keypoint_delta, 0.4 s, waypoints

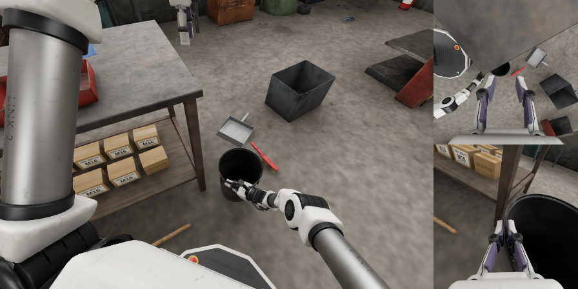R 60 893 422, -70 42 57, 53 -23 82, 7. L -89 261 599, 0 100 1, 12 -1 99, 40. Camera 1208, 0 80 60, 100 0 0

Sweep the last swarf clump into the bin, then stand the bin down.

R499510497506499508500502497 L500500500499500495500500504
